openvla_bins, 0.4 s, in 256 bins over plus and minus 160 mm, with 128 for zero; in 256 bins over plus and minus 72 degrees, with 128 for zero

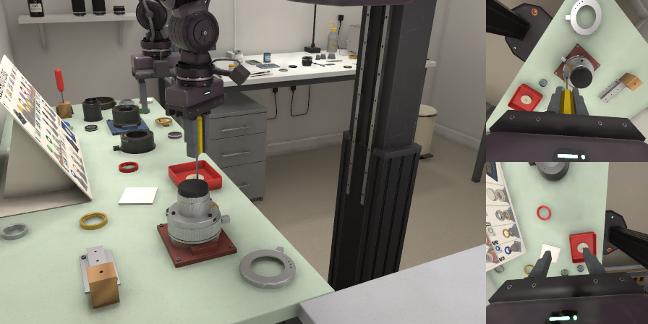R -194 -130 1013, -1 92 40, 92 -15 37, 62. L -83 -25 791, -1 92 40, -52 34 -79, 20. Base. Camera 471, 1 -92 -40

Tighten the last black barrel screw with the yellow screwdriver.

128 128 128 128 128 128 144 127 133 129 127 179 150 0 128 128 128
